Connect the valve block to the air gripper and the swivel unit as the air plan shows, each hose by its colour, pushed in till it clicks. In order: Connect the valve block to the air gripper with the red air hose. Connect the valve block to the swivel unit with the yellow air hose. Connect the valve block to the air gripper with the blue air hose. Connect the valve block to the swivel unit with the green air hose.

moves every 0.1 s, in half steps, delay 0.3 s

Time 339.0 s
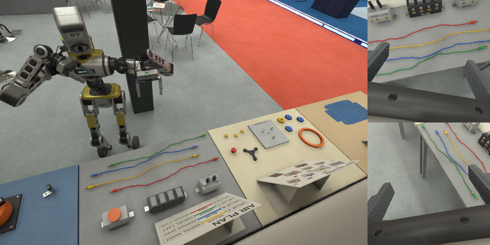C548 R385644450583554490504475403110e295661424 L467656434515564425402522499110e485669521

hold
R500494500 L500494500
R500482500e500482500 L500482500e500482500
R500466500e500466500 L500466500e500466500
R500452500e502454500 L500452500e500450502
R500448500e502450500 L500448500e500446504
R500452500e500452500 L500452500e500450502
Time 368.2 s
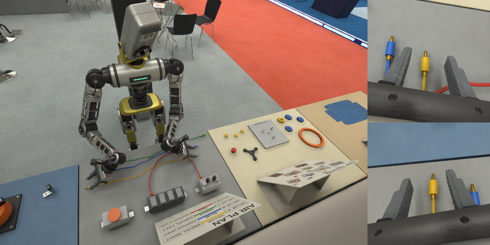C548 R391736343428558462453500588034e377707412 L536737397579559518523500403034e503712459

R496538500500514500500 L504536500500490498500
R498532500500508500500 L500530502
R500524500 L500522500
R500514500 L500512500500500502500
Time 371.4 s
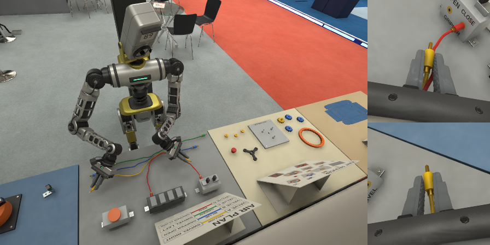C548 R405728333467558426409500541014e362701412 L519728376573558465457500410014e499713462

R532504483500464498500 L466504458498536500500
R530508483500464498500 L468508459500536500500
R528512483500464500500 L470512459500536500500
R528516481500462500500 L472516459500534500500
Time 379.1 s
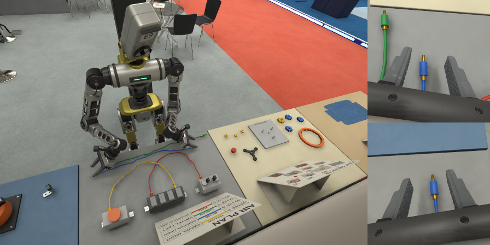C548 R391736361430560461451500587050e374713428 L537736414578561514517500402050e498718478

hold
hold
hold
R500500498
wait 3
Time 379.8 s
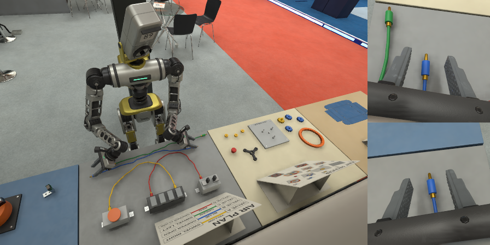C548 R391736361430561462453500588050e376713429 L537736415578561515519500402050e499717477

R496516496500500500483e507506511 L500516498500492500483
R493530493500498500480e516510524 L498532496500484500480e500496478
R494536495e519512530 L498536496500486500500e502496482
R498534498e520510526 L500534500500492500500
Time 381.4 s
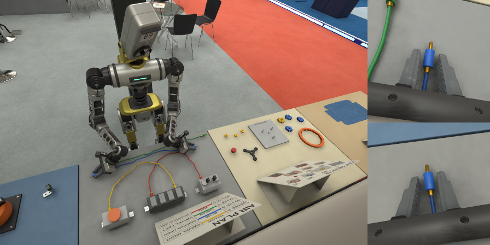C548 R390746360430560462452500588025e380716435 L537746414577560522528500404025e498717474

hold
hold
hold
R508478497500492500500 L500480496500508500500
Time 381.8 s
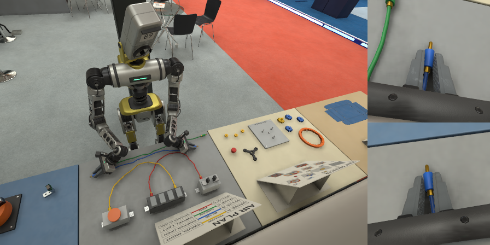C548 R390746360430560462452500588014e380716435 L537746414576560522528500404014e498717474

R520458496500484500500e503502506 L503458490500516500500e503502508
R539452494500476500500e513506511 L508450483500524500500e509502513
R557454492500468502500e512504505 L511454475500532500500e519502514
R573460489500464502500 L513460469500536500500
R585466490498464500500 L513466465500538500500
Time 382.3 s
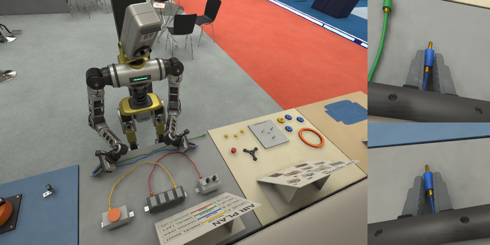C548 R395739359435561454443500582014e381716436 L538739412578561514517500402014e499717476

R595472491500464500500 L516472461500538498500
R603476492500464500500 L516478459500538500500
R607482492500464498500 L516482459500538500500
R609486493500464498500 L516484459498538500500
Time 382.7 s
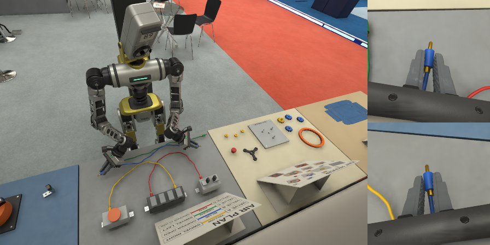C548 R410732357447560440425500566014e385716433 L540732406579561495493500400014e506717478

R609488493500464500500 L516488457498536500500
R609492491500464500500 L516492455500536500500
R611496491500464498500 L514496455500538500500
R611500491500464498500 L514498457500538500500
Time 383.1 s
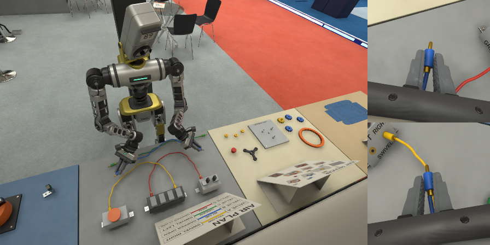C548 R433728356465560428410500544014e394716429 L544729397575560472465500406014e514716480

R609502491500464500500 L514502457500538500500
R607506490500464500500 L514506457500538500500
R602512488500462500500 L514512457500536502500
R594516487500462498500 L512516457500536502500
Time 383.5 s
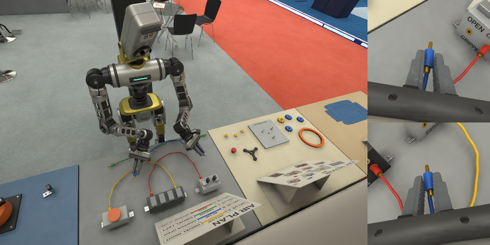C548 R460728354488560421401500515014e403714424 L548728386563560451438501422014e523714482

R586520484502462498500 L510518457500538500500
R576522481502464498500 L510522459500538500500
R562526480500466498500 L508526463500536500500e534480499
R548528479500468500500 L508526465500532500500
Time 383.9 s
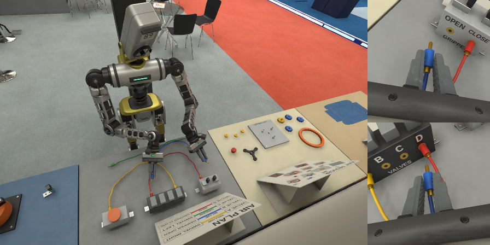C548 R479730351507560420400500491014e409711419 L550731378549561437421500439014e533709483

R533530475500478500500 L509528467500522500500
R521528472500488500500 L511528471500512500500
R510518483 L506518482
L501506494500502502500
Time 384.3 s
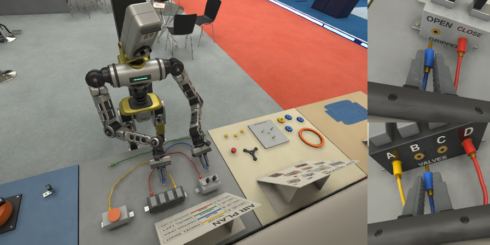C548 R492737346527560425406500466014e411708414 L552737369531561427408501461014e539705481

hold
hold
hold
hold
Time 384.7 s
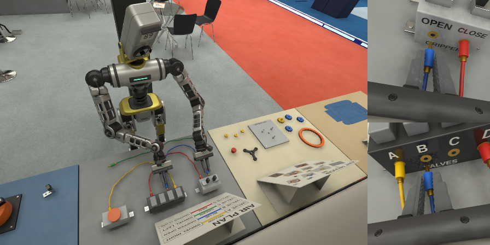C548 R494739344528560425407500464014e412707413 L553739366529561426407500464014e540705479

R500500498 L500500498
R503502492 L501500494
R505500490 L501498488
R505500490 L503500488
R505500488 L503500490
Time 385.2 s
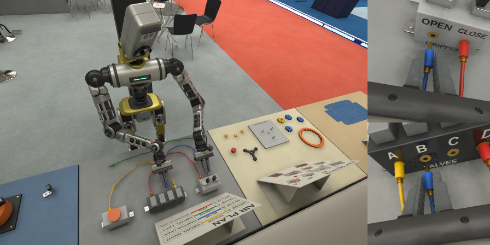C548 R494739343528560425406500465014e412707413 L553739365529561426407500464014e540705478

R505500488 L503500490
R503500490 L503500488
R503500490 L503500488
R503500488 L503498488
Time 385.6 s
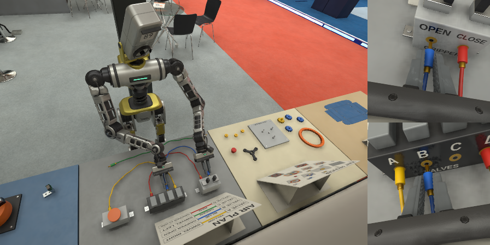C548 R495739341528560425406500465014e414706411 L554739363529561426407500463014e540704476

R505500488 L505500488
R505500486 L505500486
R505500486 L505500486
R506500484 L506500484
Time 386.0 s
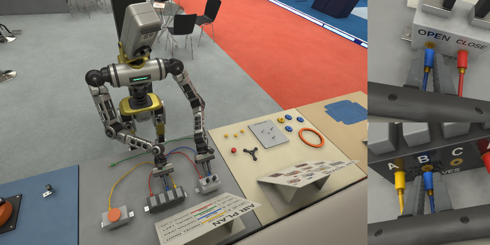C548 R496739339528560425406499465014e415705410 L555739361529561426407500463014e540704474

R508500483 L508500483
R508500481 L508500481
R506500482
R505500486498498498500
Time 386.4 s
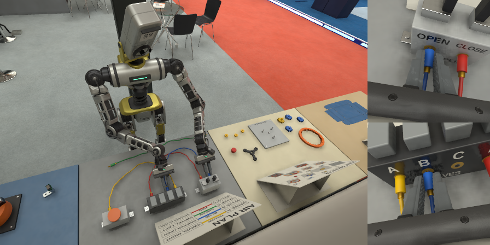C548 R496739338528561425406499465014e416704410 L555739360529562427407500463014e540703472

hold
hold
R505498492 L503500492
R502498496 L502500498
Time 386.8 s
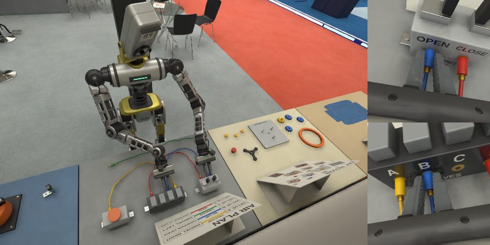C548 R496739337528561426407500464014e416704409 L556739359529562427407500463014e540703471

R502498500e501504508 L502500500
R502498502e501504508 L500500502
hold
hold
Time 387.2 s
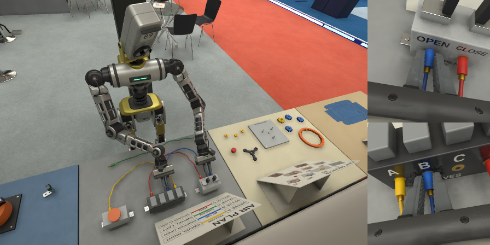C548 R496739337528560426407500464014e416704410 L556739359529561426407500464014e540703472

hold
hold
R502498502500500500515 L500500502500500500514
hold
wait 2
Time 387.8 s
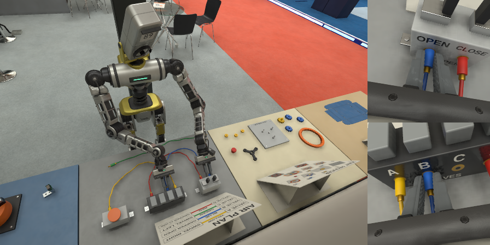C548 R496739337528560425406500465017e416704410 L556739359529561426407500464021e540703472

R494492503500502500500 L499490506500496498500
R487472513500508500500 L498470516500492498500e493508511
R476458520500516500500 L497458530500484500500
R461458524500526500500 L498458542500472500500
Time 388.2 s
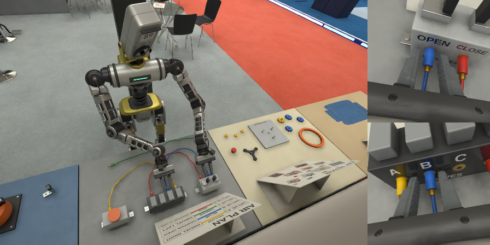C548 R496738338528560425406500465029e416705410 L556739360530561426407500463028e540703473

R447464529500532500500 L499464554500464500500
R432470534500536500500 L500470564500462500500
R420476536500536500500 L503476573500464500500
R412484538500536500500 L502484579500464500500
